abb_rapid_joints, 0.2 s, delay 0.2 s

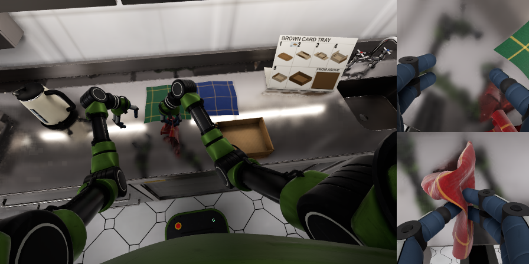R joints -22 24 81 37 -89 116, 572 48 131, -1 1 -100, 1 -100 -1, 0, tips 0 -8 145, 12 7 147, -12 8 147. L joints 11 23 78 36 -84 116, 640 267 102, -1 0 -100, 57 -82 0, 60, tips 0 39 146, 12 -38 147, -12 -38 147. Torso joints 785. Base. Camera 100 -8 873, 48 -7 -88, -15 -99 0
T_ROB_R: MoveAbsJ [-21.8,24.2,81.3,37.2,-88.7,116.3], vmax, fine, tool0;
T_ROB_R: g_MoveTo 0.0;
T_ROB_R: Set_thumb [0.0,-8.4,145.5];
T_ROB_R: Set_index [11.5,7.4,146.9];
T_ROB_R: Set_middle [-11.5,7.7,146.7];
T_ROB_L: MoveAbsJ [11.3,23.5,77.7,36.4,-84.0,115.6], vmax, fine, tool0;
T_ROB_L: g_MoveTo 59.9;
T_ROB_L: Set_thumb [0.0,39.1,145.9];
T_ROB_L: Set_index [11.5,-37.8,146.8];
T_ROB_L: Set_middle [-11.5,-38.0,146.6];
Set_torso [785.2];
Set_base [0.0,0.0,0.0];

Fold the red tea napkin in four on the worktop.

T_ROB_R: MoveAbsJ [-18.9,21.7,80.7,39.3,-87.3,112.1], vmax, fine, tool0;
T_ROB_R: Set_thumb [0.0,22.5,125.6];
T_ROB_R: Set_index [11.5,-17.1,133.5];
T_ROB_R: Set_middle [-11.5,-17.0,133.1];
T_ROB_L: g_MoveTo 60.3;
T_ROB_L: Set_thumb [0.0,39.0,146.0];
T_ROB_L: Set_index [11.5,-38.6,147.0];
T_ROB_L: Set_middle [-11.5,-38.5,146.6];
Set_base [0.1,0.1,0.0];
